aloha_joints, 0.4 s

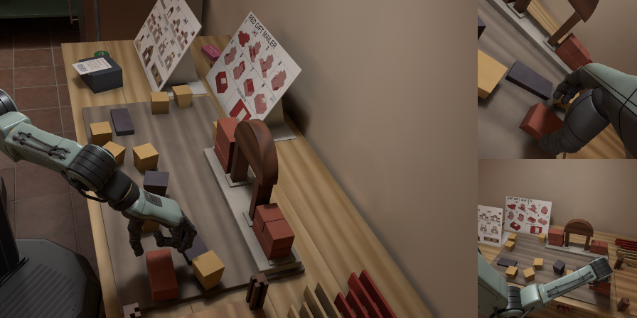R joints 11 6 100 24 -75 -56, 594 -16 101, 11 -13 -99, 75 66 0, 71, tips 20 11 149, 31 101 150, 8 102 150, -13 48 80. Torso joints 765. Base. Camera 941 -586 926, -25 73 -64, 90 41 12
[0.197, 0.097, 1.737, 0.419, -1.314, -0.972, 0.62, 0.020, 0.011, 0.149, 0.031, 0.101, 0.150, 0.008, 0.102, 0.150, -0.013, 0.048, 0.080, 0.765, 0.000, 0.000, 0.000]

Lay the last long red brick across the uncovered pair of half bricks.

[0.194, 0.092, 1.686, 0.424, -1.262, -0.993, 0.62, 0.020, 0.011, 0.149, 0.031, 0.101, 0.150, 0.008, 0.102, 0.150, -0.013, 0.048, 0.080, 0.765, 0.000, 0.000, 0.000]
